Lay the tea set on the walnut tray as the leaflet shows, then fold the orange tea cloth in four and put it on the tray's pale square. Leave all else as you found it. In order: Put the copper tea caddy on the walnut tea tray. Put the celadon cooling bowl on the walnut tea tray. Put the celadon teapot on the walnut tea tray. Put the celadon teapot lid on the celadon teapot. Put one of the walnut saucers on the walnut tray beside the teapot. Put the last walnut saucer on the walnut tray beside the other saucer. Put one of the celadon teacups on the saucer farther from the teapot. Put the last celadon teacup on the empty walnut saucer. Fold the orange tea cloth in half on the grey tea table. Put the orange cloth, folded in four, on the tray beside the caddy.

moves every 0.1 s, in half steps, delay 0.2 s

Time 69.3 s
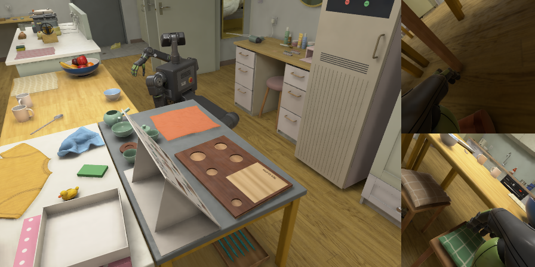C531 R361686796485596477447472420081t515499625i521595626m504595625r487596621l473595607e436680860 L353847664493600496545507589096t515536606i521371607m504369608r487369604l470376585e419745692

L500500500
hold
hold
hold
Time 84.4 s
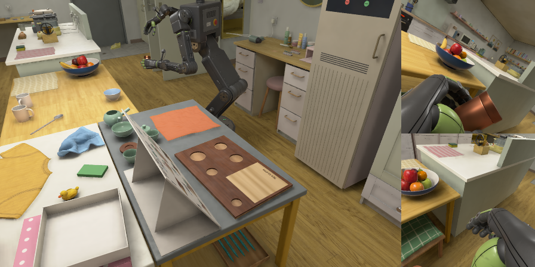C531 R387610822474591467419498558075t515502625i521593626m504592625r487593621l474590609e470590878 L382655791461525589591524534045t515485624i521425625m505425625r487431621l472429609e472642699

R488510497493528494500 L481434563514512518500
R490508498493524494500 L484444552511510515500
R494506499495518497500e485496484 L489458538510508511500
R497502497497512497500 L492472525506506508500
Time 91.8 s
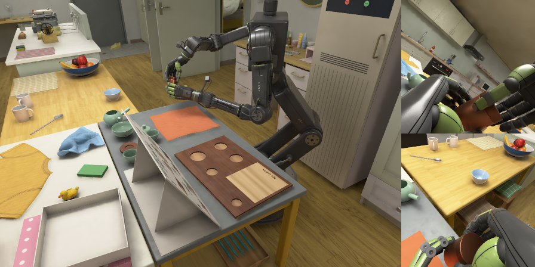C531 R457629599485590460416510553043t515516624i521574625m504575625r487569621l472570609e517599674 L457635595438504578574537557044t515485624i522425625m504425625r488430621l472429609e566647530

Lt501485498m501506498 B482514506
B486510505
B491507503
B496504501
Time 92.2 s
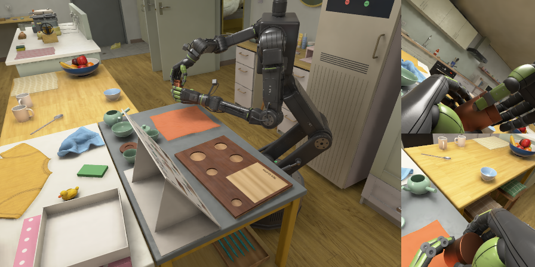C531 R463629589486590460415510551043t515516624i521574625m504575625r487569621l472570609e521599665 L464635585436504577572537558044t515485624i522425625m504425625r488430621l472429609e573647523

B499503503
B500506511
B501513522
B502521532
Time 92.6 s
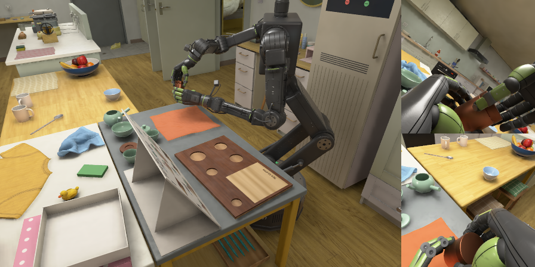C531 R464629586487590459414510550043t515516624i521574625m504575625r487569621l472570609e522599662 L465635582436504576572537559044t515485624i522425625m505425625r488430621l472429609e575647520

B502527542
B502533551
B501537560
B501541566
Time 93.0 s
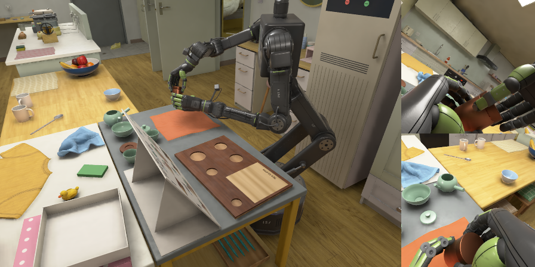C531 R463629563491590458409510541043t515516624i521574625m504575625r487569621l472570609e514599648 L464635559428504569565537566044t515485624i522425625m505425625r488430621l472429609e580647510

B501545572
Rt501513498i499495499m501493498 B502548575
B502549577
B502550579
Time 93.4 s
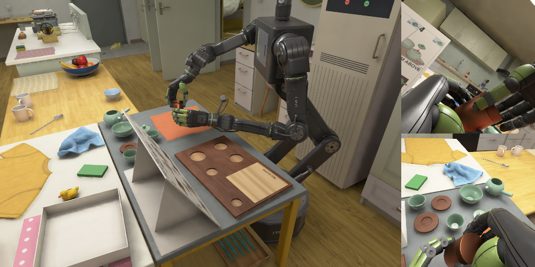C531 R468629519500590457403510521043t515516624i521574625m504575625r487569621l472570609e501599614 L470635515415504553550537578044t515485624i522425625m505425625r488430621l472429609e592647492

B501549579
B501548577
B501546573
B501543569
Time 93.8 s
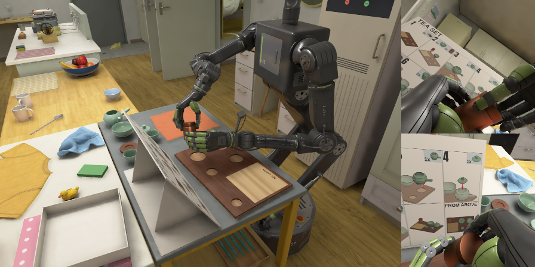C531 R485629469510591459401510498043t515516624i521574625m504575625r487569621l472570609e494599570 L487635466405504531530537588044t515485624i522425625m505425625r488430621l472429609e612647473

B501539562
B502534555
B502529547
B502523537
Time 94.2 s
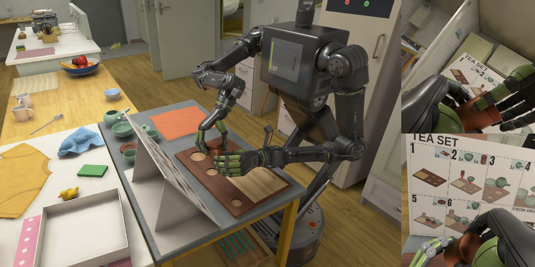C531 R511629429519591462403510476043t515516624i521574625m504575625r487569621l472570609e499599524 L514635427401504510510537592044t515485624i522425625m505425625r488430621l472429609e636647459

B501517526
B501510516
B500504507
hold
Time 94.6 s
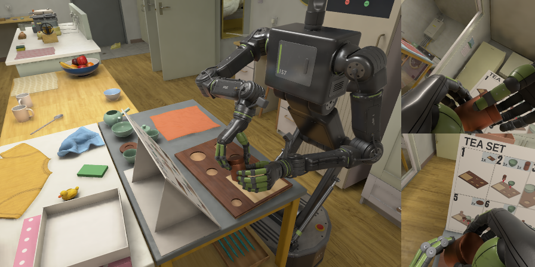C531 R522629415522591464406510468043t515516624i521574625m504575625r487569621l472570609e502599510 L526635413400504501503537593044t515485624i522425625m505425625r488430621l472429609e644647457

hold
hold
hold
hold
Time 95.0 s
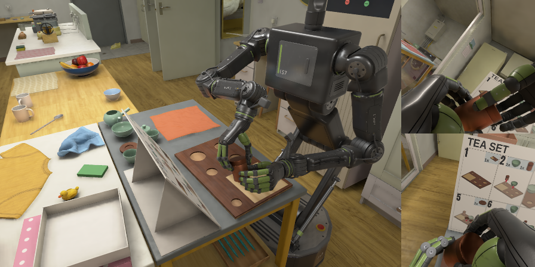C531 R523629415522590463406510467043t515516624i521574625m504575625r487569621l472570609e503599508 L526635413400504501502537593044t515485624i522425625m505425625r488430621l472429609e646647456

hold
hold
Lt501486498i499508499r500499500
Lt501493500i499504500m500503500r500499500
R500498502 L504498502t500501500i500499500m500499500r500499500
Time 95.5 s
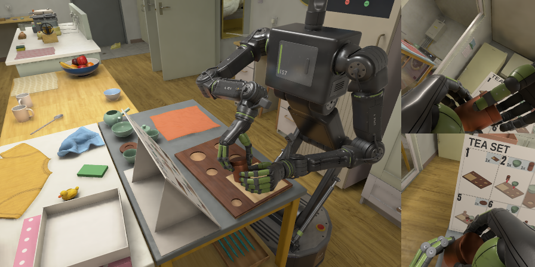C531 R523629415522590464406510467043t515516624i521574625m504575625r487569621l472570609e503599508 L526635413400504501502537593045t515485624i522425625m505425625r488430621l472429609e646647456

Lt500502500i500498500m500498500r500498500l500497500
L504496502t500504500i500496500m500496500r500495500l500495500
L504496504t500511500i500488500m500488500r500482500l500484500
L508496503t500515500i500483500m500483500r500479501l499477497
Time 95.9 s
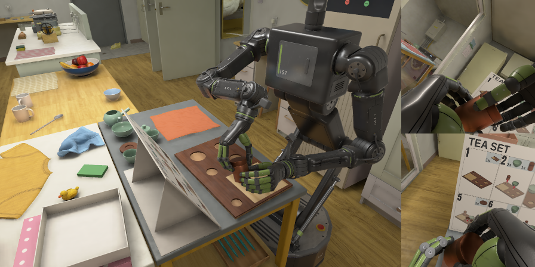C531 R523629414522590464406510467043t515516624i521574625m504575625r487569621l472570609e503599508 L527635413400504501502537593050t516487624i521423626m505423625r488428621l472427609e646647456

L522496502t499511500r500481500l500482497
L540496501m499493500r500491500
L558496498500498500500
L570492491500496500500
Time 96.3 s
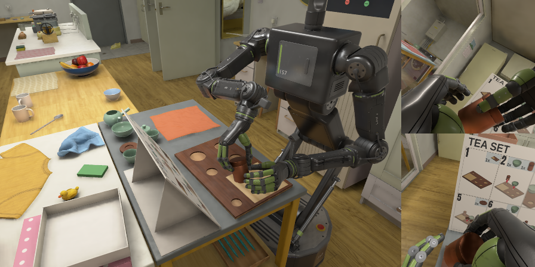C531 R523629414522590464406510467043t515516624i521574625m504575625r487569621l472570609e503599508 L530635413400504501502537593079t515501625i521407626m505407625r488407622l472405607e649646456

R502502502502496504500 L571486481500492500500
R500506500504492506500 L564482467500486500500
R500510498509486507500 L553480456500480502500
R500514498511484511500 L547478451500478502500
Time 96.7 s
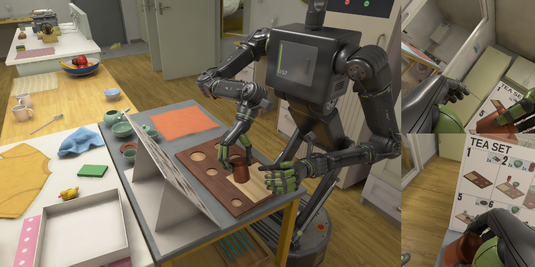C531 R523630414521591465407509466043t515516624i521574625m504575625r487569621l472570609e503599508 L545633409400504496498537593080t515501625i521406626m504406625r488405622l472404607e662641456

R500516498511482513500 L542476447500476500500e501502520
R502516498511482513500 L540476449498476500500e497504516
R502516498513482511500 L533480460498482500500
R502516498513480511500 L524486470500486500500
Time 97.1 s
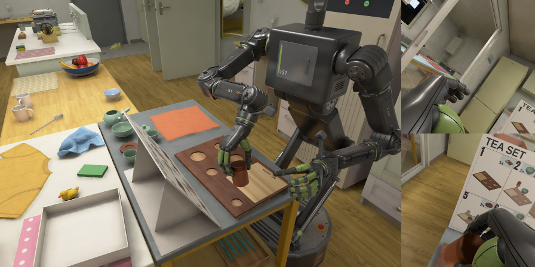C531 R523634414518595475411505455043t515516624i521574625m504575625r487569621l472570609e504597506 L555629397402504479482537591080t515501625i521406626m504406625r488405622l472404607e665641460

R502516498511480513500t499513498 L511492487
R502518498511482513500
R502518498511482513500 L500496502
R502516498511482511500
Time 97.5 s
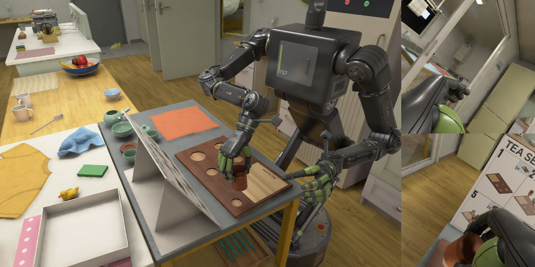C531 R523638413511598486418501443043t515516624i521574625m504575625r487569621l472570609e505596504 L559627391404504471475537589080t515501625i521406626m504406625r488405622l472404607e664641462

R502514498511482511500
R502512498511484511500
R502510500509486509500
R500508500504492506500
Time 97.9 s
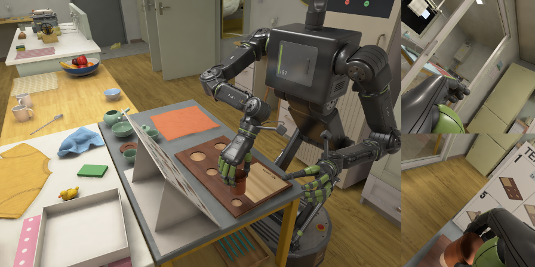C531 R523642412504600496427500432043t514516624i521574625m504575625r487569621l472570609e506595502 L560627391404504471475537589080t515501625i521406626m504406625r488405622l472404607e664641462

R500502502502496502500
hold
hold
hold
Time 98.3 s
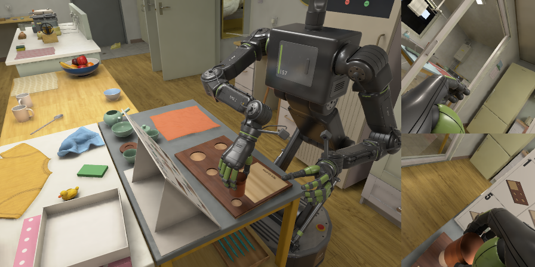C531 R523644412500600500431500428043t514516624i521574625m504575625r487569621l472570609e507594500 L559627391404504471475537589080t515501625i521406626m504406625r488405622l472404607e664641462

hold
L500498504
L500496506
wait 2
Rt501513498
hold
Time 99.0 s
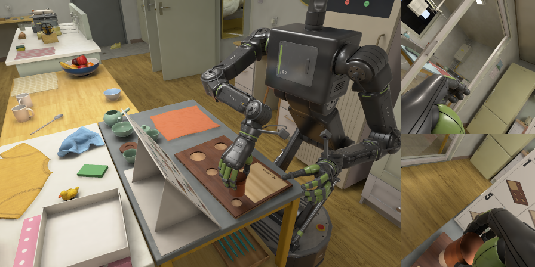C531 R523644412500600500430500428043t514516624i521574625m504575625r487569621l472570609e507594500 L559627391404504471475537590080t515501625i521406626m504406625r488405622l472404607e664641462

R500502504496500504500
R504512506492500507500e498504504
R507522508489500511500
R507528508485500513500
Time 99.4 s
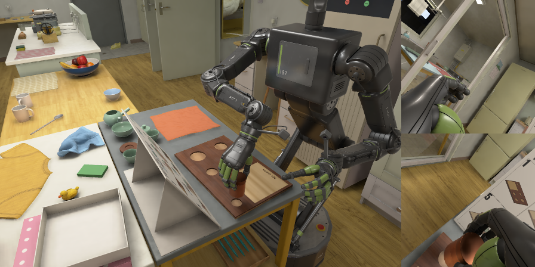C531 R523645412498600498430498428043t515516624i521574625m504575625r487569621l472570609e507594501 L559627391404504471475537590080t515501625i521406626m504406625r488405622l472404607e664641462

R507528510485500513500
R507522508487500511500
R506518506492500507500
R502516504
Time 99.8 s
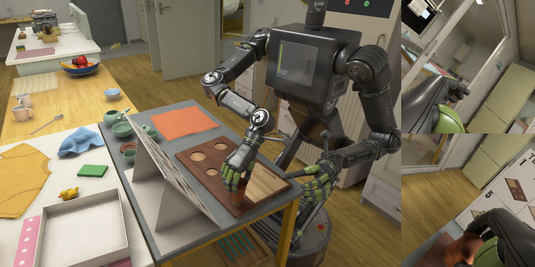C531 R524651413489599487431483429043t515516624i521574625m504575625r487569621l472570609e507599503 L559627391404504471475537589080t515501625i521406626m504406625r488405622l472404607e664641462

R502512506
R507506510
R505502508504500498500
R496502498511500489500
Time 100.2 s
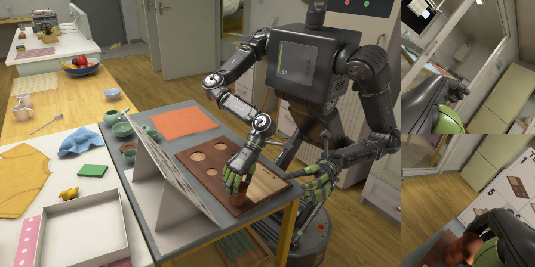C531 R525654414488598486432482429043t515516624i521574625m504575625r487569621l472570609e508601504 L559627391404504471475537590080t515501625i521406626m504406625r488405622l472404607e664641462

R489502491517500483500
R487502489519500481500
R491502491515500485500e505482486
Re503492492
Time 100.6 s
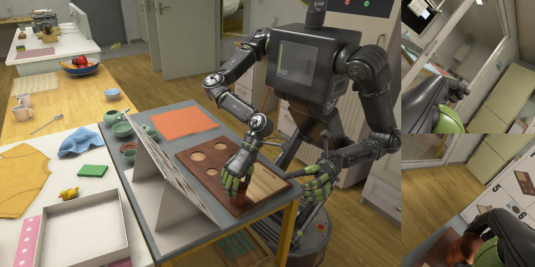C531 R524655413496600495430494428043t515517624i521574625m504576625r487569621l472570609e509600503 L560627391404504471475537589080t515501625i521406626m504406625r488405622l472404607e664641462

R498500502
hold
hold
R500498502t500507500i500497500m500496500 L500498502
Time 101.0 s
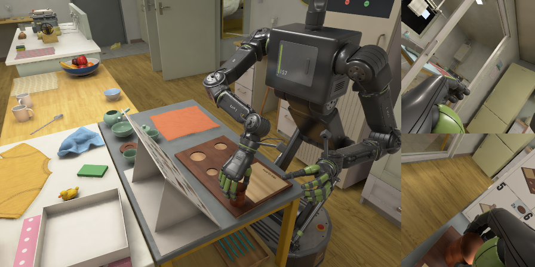C531 R523655412501600500430501428043t515516624i521574625m504575625r487569621l472570609e509599501 L560627391404504471475537589080t515501625i521406626m504406625r488405622l472404607e664641462

R500496502t499500500i500499500m500499500
Rt500498500i500502500m500502500r500502500l500502500
R500492502t500496500i500504500m500504500r500505500l500505500
R500478502t500491500i500512500m500511500r500517500l500515500
R500460504t500482500i500520500m500519500r500526500l499523498
R504438506t500485500i500517500l500519497
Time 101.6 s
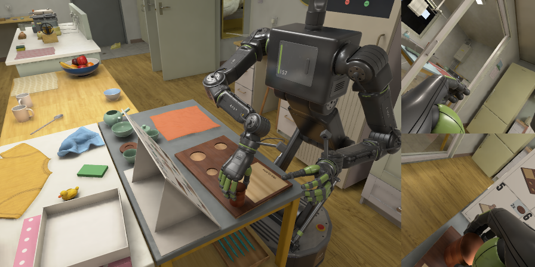C531 R523655412501600500430501428048t515514624i521576625m504577625r487571622l472572609e509598501 L559627391404504471475537589080t515501625i521406626m504406625r488405622l472404607e664641462

R511422509t500491500e486460497
R519422515l501504498
R525428518
R525448518e494464494
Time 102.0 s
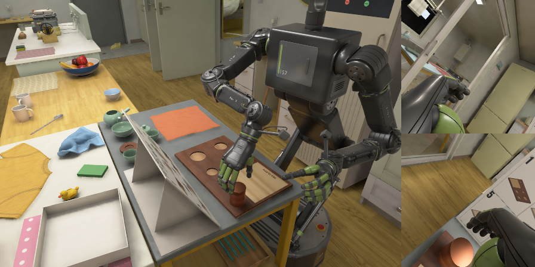C531 R524643413501600500430501428084t515497624i521595625m504596625r487596622l472595607e507593500 L559627391404504471475537589080t515501625i521406626m504406625r488405622l472404607e664641462

R519466515e494462494
R511482509e496472496
hold
hold
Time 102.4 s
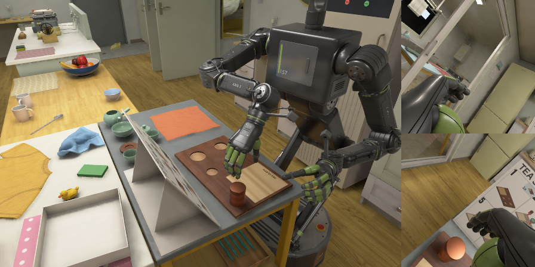C531 R529632416501600500430501428085t515497625i521596625m504596625r487596622l473595607e505585500 L560627391404504471475537589080t515501625i521406626m504406625r488405622l472404607e664641462

hold
B500499500
B498493504
B495482511
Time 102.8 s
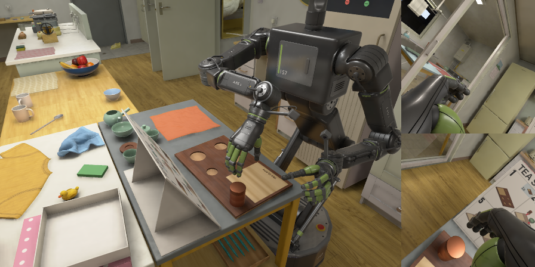C531 R530631416501600500430501428085t515497625i521596625m504596625r487596622l473595607e505584500 L559627391404504471475537589080t515501625i521406626m504406625r488405622l472404607e664641462

B491469518
B488458524
B486449529
B486443533
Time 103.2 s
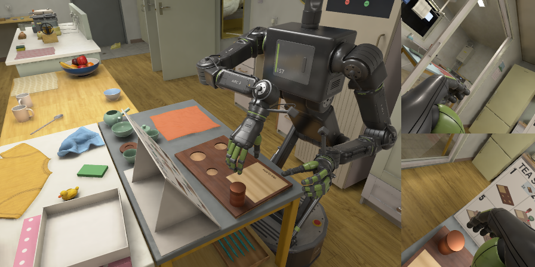C531 R530631422501600501433501426085t515497625i521596625m504596625r487596622l473595607e502584504 L561627398405504468471537589080t515501625i521406626m504406625r488405622l472404607e663641471

B485440535
B485440536
B485443533
B486448530
